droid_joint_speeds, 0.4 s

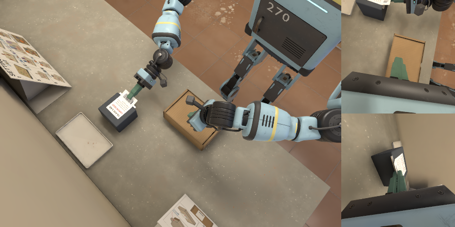R joints 47 41 -59 85 -23 -34 -4, 630 -286 86, 94 4 -34, 34 0 94, 0. L joints 84 15 -79 73 88 -66 -35, 537 -27 174, 2 -49 -87, -100 -6 1, 0. Torso joints 497. Base. Camera 847 171 1039, -28 -28 -92, -72 69 1

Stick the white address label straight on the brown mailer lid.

[0.13, 0.07, -0.04, 0.12, 0.24, -0.08, -0.15, 1.00, 0.00, -0.01, 0.00, -0.02, 0.00, 0.00, -0.01, 0.99, 0.000, 0.000, 0.000, 0.000]
